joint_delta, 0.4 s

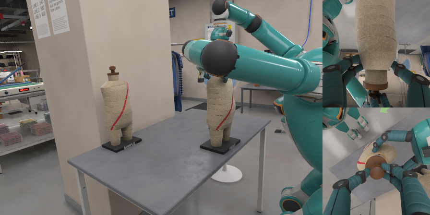R joints 158 45 -88 85 131 -98 25, 420 8 1141, 1 1 -100, 65 76 1, 22, tips 0 -20 145, 12 18 146, -12 19 146. L joints 122 79 -76 110 -29 57 33, 428 36 1066, -19 -80 -57, 97 -24 1, 62, tips 0 40 145, 12 -42 146, -12 -36 146. Torso joints 379. Base. Camera 144 1029 1195, 50 -83 -24, -87 -50 -7

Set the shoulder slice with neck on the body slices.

R502499500501502499505488t500499501i500500500m500500500 L502500501500501502505497t500501500i500499501m500499501
